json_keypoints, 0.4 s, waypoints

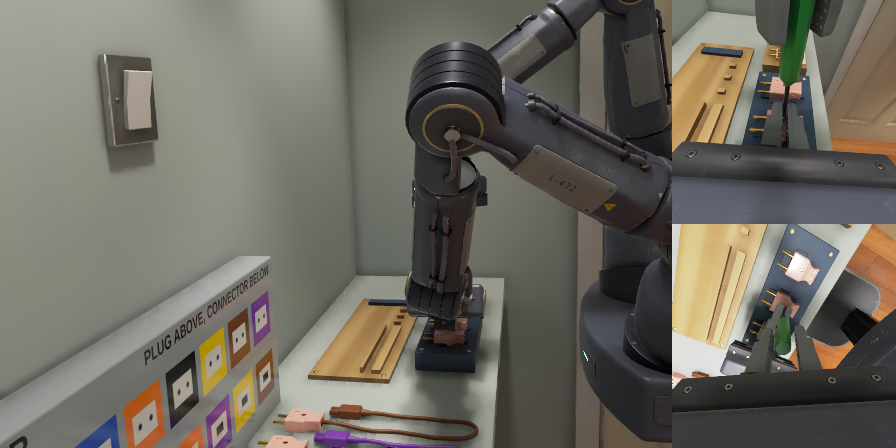R 377 -64 161, 0 0 -100, -86 -51 0, 24. L 378 -60 67, 1 -92 -40, -100 -1 0, 4. Base. Camera 269 1054 417, 25 -95 -18, -97 -25 -5
{"right": {"points": [377.0, -64.0, 280.7, 395.8, -53.0, 160.6, 358.3, -75.4, 160.7]}, "left": {"points": [376.7, 50.6, 114.4, 365.9, -59.7, 66.8, 389.4, -59.4, 66.7]}, "base": [0.0, 0.0, 0.000]}

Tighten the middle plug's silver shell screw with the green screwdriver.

{"right": {"points": [377.4, -64.5, 280.9, 378.6, -42.7, 160.9, 376.4, -86.4, 161.0]}, "left": {"points": [376.8, 50.4, 114.1, 364.7, -59.7, 66.2, 390.7, -59.5, 66.1]}}
